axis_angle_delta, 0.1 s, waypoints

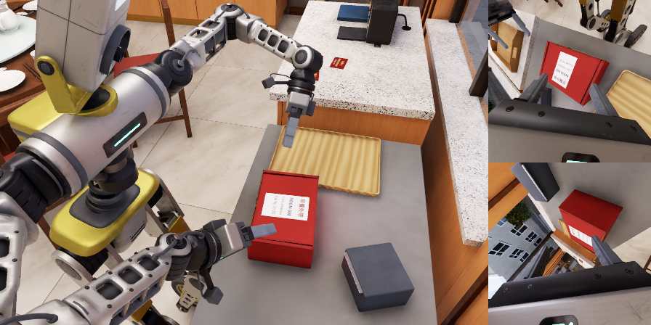R 377 14 974, 36 78 -52, -66 -18 -73, 80. L 335 292 1003, 4 -63 -77, -32 73 -61, 80. Base. Camera 579 -376 1600, -36 64 -69, 89 46 -4

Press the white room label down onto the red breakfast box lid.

done
